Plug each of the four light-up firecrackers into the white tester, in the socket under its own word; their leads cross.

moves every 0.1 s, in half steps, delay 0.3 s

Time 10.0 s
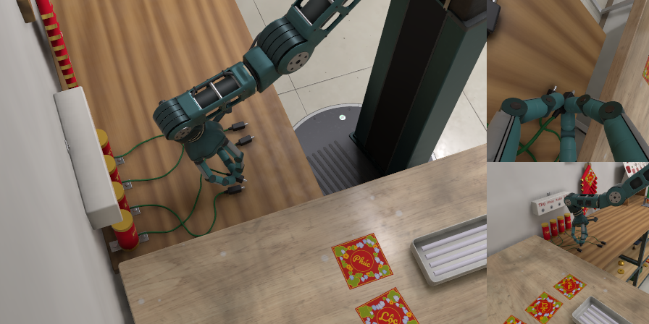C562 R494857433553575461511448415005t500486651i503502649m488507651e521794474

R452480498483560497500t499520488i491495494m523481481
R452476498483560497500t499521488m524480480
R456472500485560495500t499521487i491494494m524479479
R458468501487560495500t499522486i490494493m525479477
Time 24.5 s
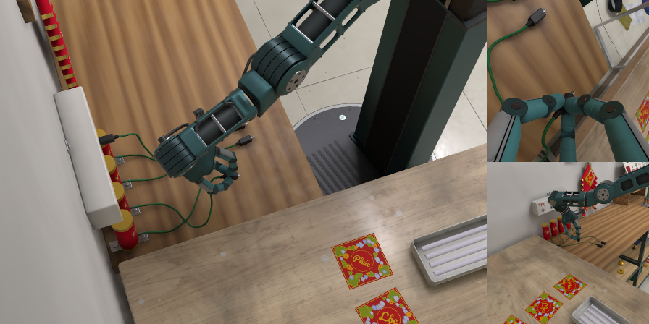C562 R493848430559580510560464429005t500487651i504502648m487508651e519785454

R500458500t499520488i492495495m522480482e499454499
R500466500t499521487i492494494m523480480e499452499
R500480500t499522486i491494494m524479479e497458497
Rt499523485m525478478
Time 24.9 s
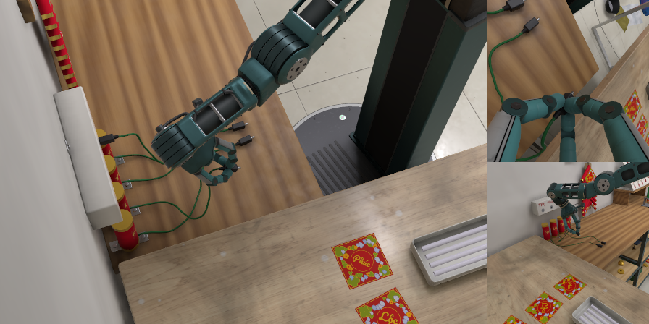C562 R493839430559580510560464429005t500487651i503502648m487508651e519776454

Rt499523484i491494493m526478477
Rt499524484i490493493m526477476
Rt498525484i490493493m527476475
Rt498525483i490494493m527476474
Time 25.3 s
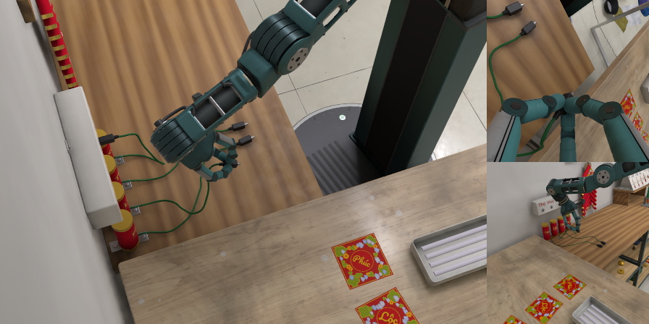C562 R493837430559580510560464429004t500487650i503502648m487507651e518770454

R497504497494510500500t498525483i491494494m527476474
R489514491483530499500t498525483i491494494m528476474
R483524488472546499500t498525483i492494495m527476474
R481528488466552502500t498526483i492495495m528475474
R483528491465552503500t498527481i491494494m529474471
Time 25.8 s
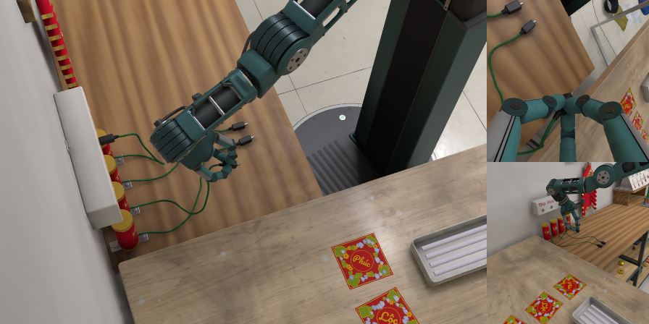C562 R493837429560580504557462427004t500487650i503502648m487507651e518772456

R484526498466550505500t498526482i493495496m528475473
R486520508466552505500t498529479i489493493m531473469
R485514519467554503500t498526482i494496497m528474473
R483506529467554500500t498529479i490494494m531473468
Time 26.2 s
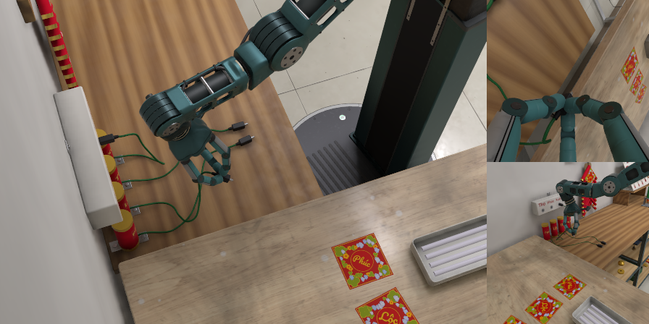C562 R489843425552577464529444422004t500487650i503502648m487507651e520788470

R483498538470554498500t498529479i491494494m531473468
R486490543475554496500t498527481i496497497m528474472
R487482548476556495500t498527481i496497498m528474472
R483476549476556492500t498527480i497497498m528473471
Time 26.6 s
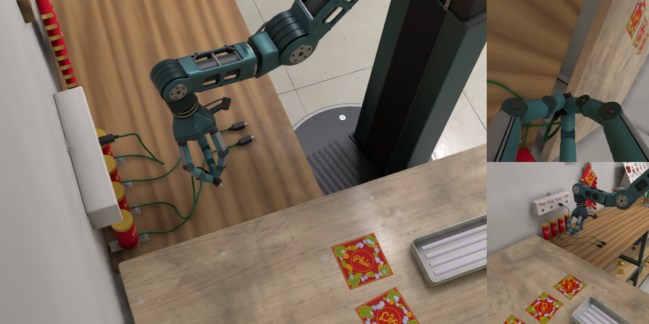C562 R485845429530565430501427432004t500487650i503501649m487507651e529803485

R477470549478558491500t498530477i493495495m531472466
R470466550481558488500t498527480i497498498m528473471
R466462548483556485500t498527481m528473471
R463460548485556484500t498527481i497498499m528472471
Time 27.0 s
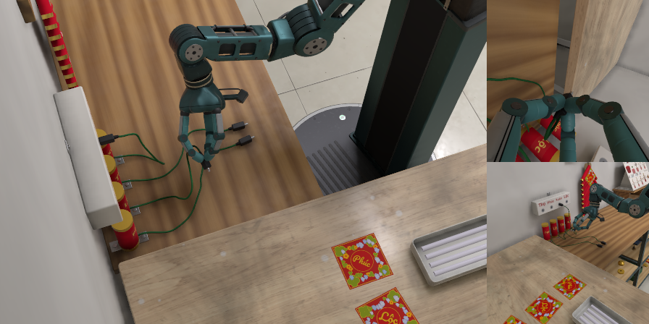C562 R481841438499551414472417451004t500488650i503502649m487507651e540811496

R459458547485556484500t498527481i497498499m528472471
R456458544485558481500t498527481m528472471
R451458541487556480500t498527481m528472471
R446464536488556478500t498530477i492495495m532471465
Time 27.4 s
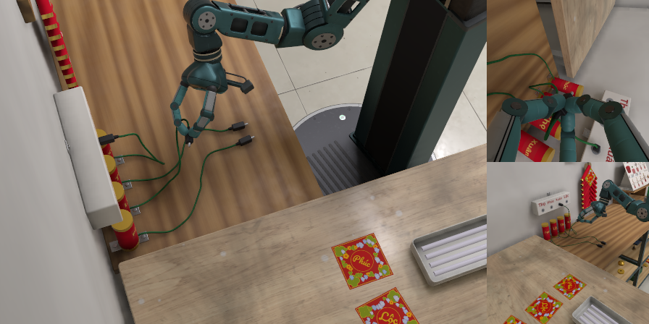C562 R472832449467542415448417478004t500488650i504502649m487507651e544814502

R441468528488556476500t498532474i488493492m535470461
R437474515488556476500t498531475i489493492m534470461
R435480501488556476500t498525483i497498498m526473474
R435482489488556476500t498523485m525474475
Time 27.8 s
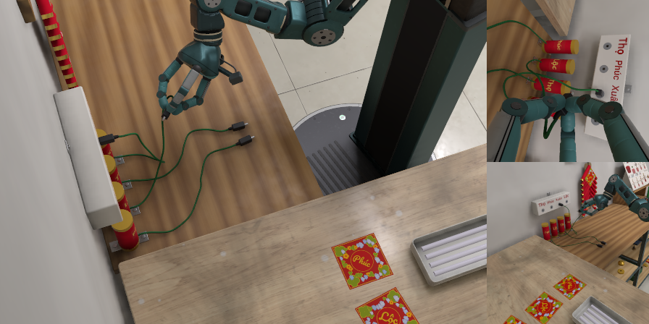C562 R461824458441542431434426511004t500488650i504502649m487507651e542813503

R438484481485554475500t498525483m527473472
R441488475482554475500t498529478i493496496m532471465
R449492471481554474500t498532475i489493493m535470460
R463494475482542478500t498534473i485491490m537470456
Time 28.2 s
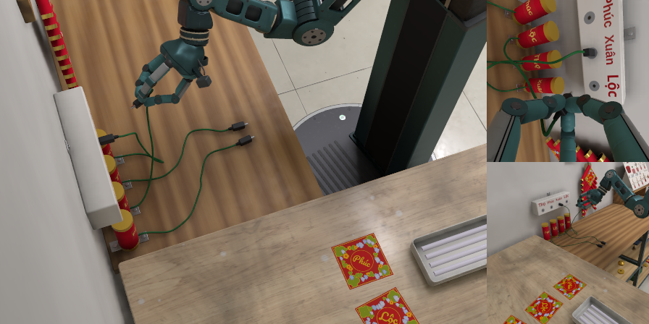C562 R447820458426549454433441545005t500488650i504502649m487508651e535809499

R482496487490522490500t498531475i486492490m535470460
Rt497530477i489493492m533470463
Rt497526482i496498498m527472471
Rt498523484i497498498m525474474
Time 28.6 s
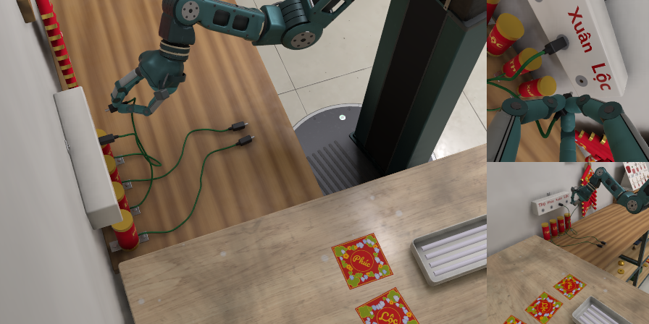C562 R437818453423558473444459572004t500488650i503502649m487507651e530805494

Rt498525483m528473471
R499500499t498527481m529472469
R489500494497502506500t498527481m529472469
R479500489494504511500t498527481m529472469
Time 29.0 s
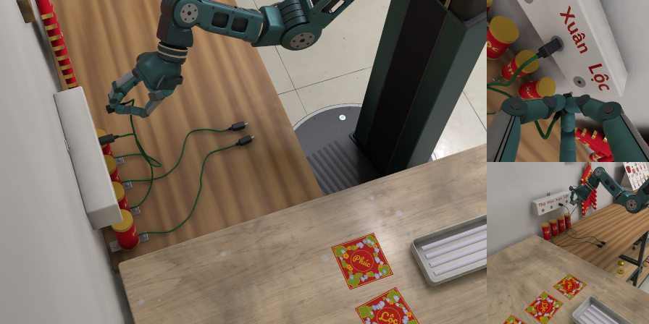C562 R437818453422557474445459572004t500488650i504502649m487508651e530806494

R478502491495502510500t498526481m529472469
R482502492t498526481m529472469
R486500494t498526481m529472469
R487500495t498526481m529472469
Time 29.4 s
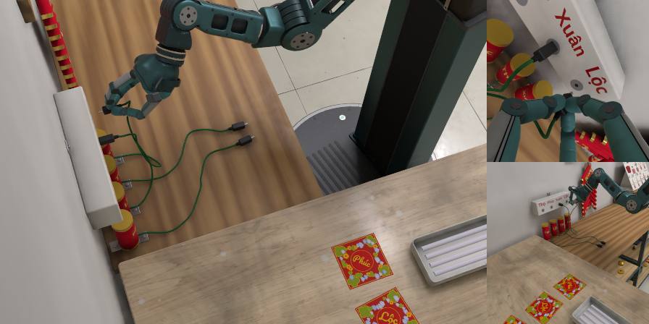C562 R434818452419553474448458574004t500488650i504502649m487507651e530806494

R487500495t498526481m529472469
R486504494t498529479i493496497m532471465
R483506494t498531476i489494494m535470461
R483506494t498533474i486492490m536470458
